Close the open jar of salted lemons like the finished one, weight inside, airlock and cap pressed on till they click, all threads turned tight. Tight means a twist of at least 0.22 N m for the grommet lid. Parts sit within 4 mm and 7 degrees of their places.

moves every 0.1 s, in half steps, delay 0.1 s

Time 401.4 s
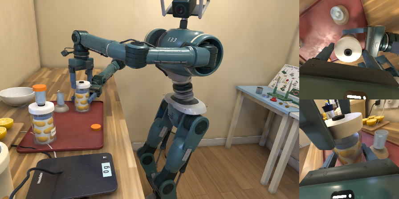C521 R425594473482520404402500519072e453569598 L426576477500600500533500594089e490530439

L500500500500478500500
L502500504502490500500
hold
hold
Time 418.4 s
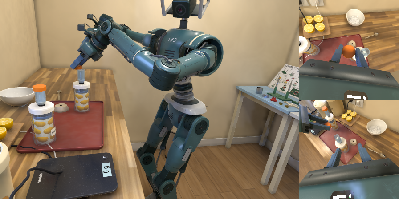C521 R422539510467565431410500543053e454520620 L425550460431572512518500598039e514538407

L496502552e474488520
L496502560e468492528
L496506562e468498530
L496514556
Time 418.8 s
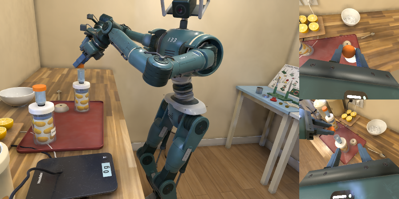C521 R422538510467565431410500543053e454520620 L424550473432572512518501598039e508537413

L498522534
L500526512
L500526502502502498500
L500526500
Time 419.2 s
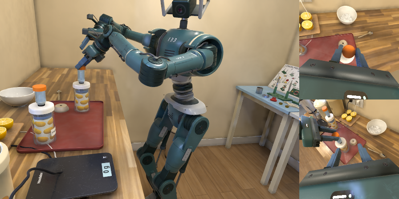C521 R422539510467565431410500543053e454520620 L424556477432572513518500598039e506539415

L500528500500500496500
L500526500498500494500
L500534500
L500538500498500492500
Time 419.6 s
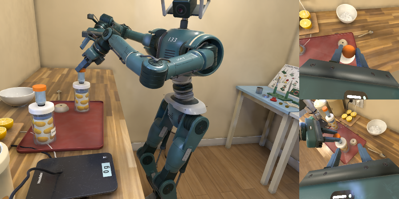C521 R423538510467564431410500543053e455520620 L424557477432572513518500598039e506540415

hold
L500538500
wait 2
L500528500498500492500
L500518500500500496500
L500510500500500498500
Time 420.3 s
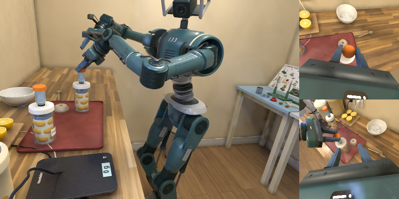C521 R423539510467564431410500543053e455520620 L424557477432572513518500598039e506540415

L500504500500500498519
L500502502
L500500502500500500500
L500498500
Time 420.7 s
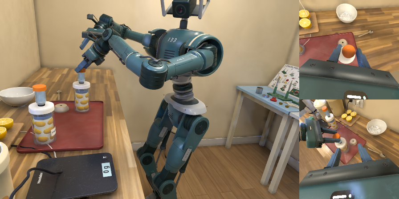C521 R422539510467565431410500543053e454520620 L424557477432572513518500598056e506540415

L502496498
L508486496
L518472494
L532458482
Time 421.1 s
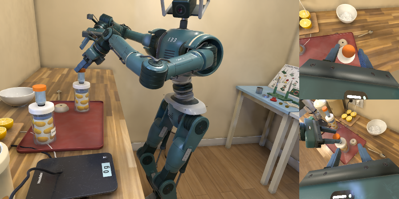C521 R422539510467565431410500543053e455520620 L425555477432572513518500598058e507539414

L540450464
L540456448
L536466440
L528478446
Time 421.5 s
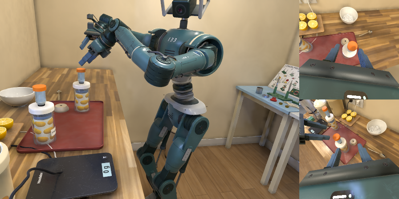C521 R422539510467565431410500543053e455520620 L433546468432572513518500598058e515535406

L520486460
L512492474
L506496486
L502498494
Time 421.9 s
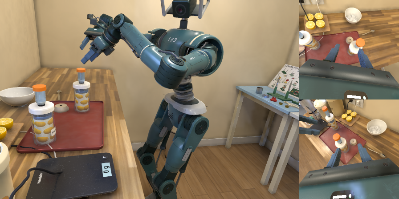C521 R422539510467565431410500543053e455520620 L438543461432572513518500598058e520535402

hold
hold
L500500500
hold
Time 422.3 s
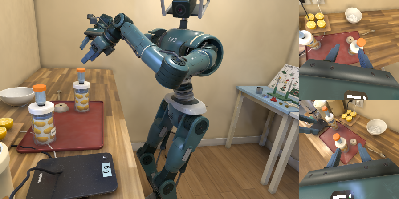C521 R422539510467565431410500543053e455520620 L438543460432572513518500598058e520535402

hold
hold
hold
hold
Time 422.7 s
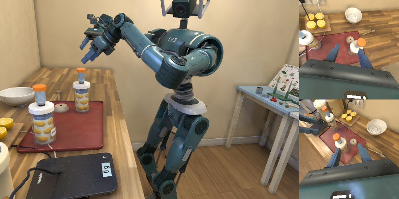C521 R422539510467565431410500543053e454520620 L438543460432572513518500598058e520535402

hold
hold
hold
hold
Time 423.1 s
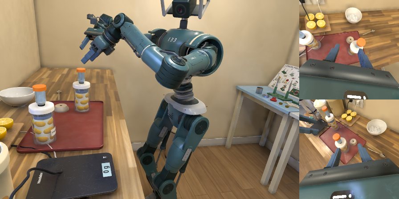C521 R422539510467565431410500543053e454520620 L438543460432572513518500598058e520535402

done
